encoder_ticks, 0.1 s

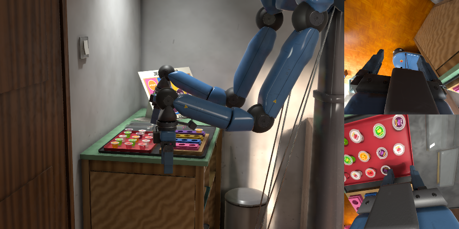R joints 18 16 99 1 -102 -2, 546 -368 87, 23 -7 -97, -28 -96 0, 45. L joints 1 19 90 0 -109 -1, 545 224 57, 0 0 -100, 0 -100 0, 94. Torso joints 697. Base. Camera 680 1712 524, -10 -98 -19, -99 10 1
2257,2228,3179,2054,891,2023,45,2060,2265,3076,2048,803,2036,94,697,0,0,2048

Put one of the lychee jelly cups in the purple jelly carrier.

2256,2292,3067,2054,943,2023,45,2060,2264,3077,2048,803,2036,94,697,0,0,2048
